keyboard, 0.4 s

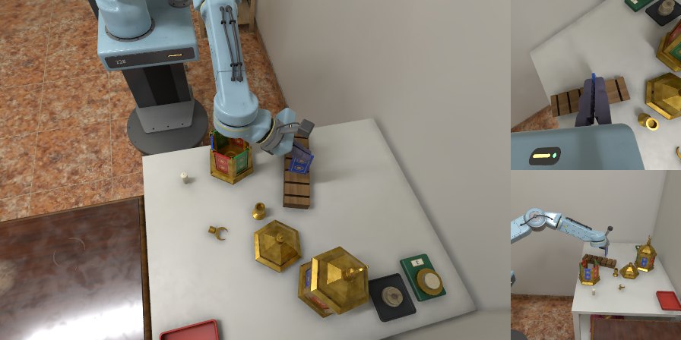R 140 537 334, 82 56 -14, -18 0 -98, 2. Camera 707, 4 88 48, 100 -5 0

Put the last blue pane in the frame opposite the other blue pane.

> a29 r16 w17 e17 x2
